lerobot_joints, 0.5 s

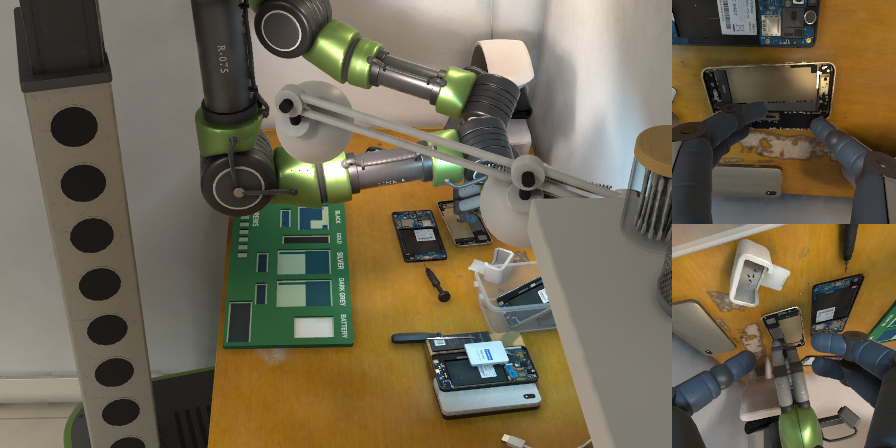R joints 9 -5 102 25 -61 -168, 497 -174 101, 1 54 -84, -97 22 13, 44, tips 0 -31 129, 12 29 131, -12 30 131. L joints -38 28 54 -37 -99 -66, 526 -42 47, 0 1 -100, 24 97 1, 48, tips 0 33 145, 12 -24 145, -12 -39 147. Torso joints 678. Base. Camera -116 -1398 1054, 23 78 -58, 96 -28 0
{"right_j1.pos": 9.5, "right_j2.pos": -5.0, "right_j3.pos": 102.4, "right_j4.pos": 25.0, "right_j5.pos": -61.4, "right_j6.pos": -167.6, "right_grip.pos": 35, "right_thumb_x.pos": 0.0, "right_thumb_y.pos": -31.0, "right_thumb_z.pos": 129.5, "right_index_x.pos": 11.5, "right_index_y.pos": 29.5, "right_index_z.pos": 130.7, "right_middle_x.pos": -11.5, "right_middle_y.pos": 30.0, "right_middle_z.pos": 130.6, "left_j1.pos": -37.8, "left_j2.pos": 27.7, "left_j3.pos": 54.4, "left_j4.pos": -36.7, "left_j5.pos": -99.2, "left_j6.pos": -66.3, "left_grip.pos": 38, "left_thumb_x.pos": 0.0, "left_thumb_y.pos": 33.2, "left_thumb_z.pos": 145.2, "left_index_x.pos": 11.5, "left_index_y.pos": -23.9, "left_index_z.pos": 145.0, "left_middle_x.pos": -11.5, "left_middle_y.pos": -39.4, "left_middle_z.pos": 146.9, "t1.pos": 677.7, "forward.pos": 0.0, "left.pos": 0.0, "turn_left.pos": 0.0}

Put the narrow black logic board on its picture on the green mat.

{"right_j1.pos": 9.5, "right_j2.pos": -5.0, "right_j3.pos": 102.3, "right_j4.pos": 25.0, "right_j5.pos": -61.4, "right_j6.pos": -167.6, "right_grip.pos": 35, "right_thumb_x.pos": 0.0, "right_thumb_y.pos": -30.7, "right_thumb_z.pos": 129.2, "right_index_x.pos": 11.5, "right_index_y.pos": 30.0, "right_index_z.pos": 130.1, "right_middle_x.pos": -11.5, "right_middle_y.pos": 29.9, "right_middle_z.pos": 130.0, "left_j1.pos": -43.7, "left_j2.pos": 8.0, "left_j3.pos": 85.7, "left_j4.pos": -37.6, "left_j5.pos": -93.4, "left_j6.pos": -93.6, "left_grip.pos": 26, "left_thumb_x.pos": 0.0, "left_thumb_y.pos": 24.5, "left_thumb_z.pos": 143.6, "left_index_x.pos": 11.5, "left_index_y.pos": -24.0, "left_index_z.pos": 145.6, "left_middle_x.pos": -11.5, "left_middle_y.pos": -27.8, "left_middle_z.pos": 145.4, "t1.pos": 677.7, "forward.pos": -0.1, "left.pos": 0.0, "turn_left.pos": 0.0}
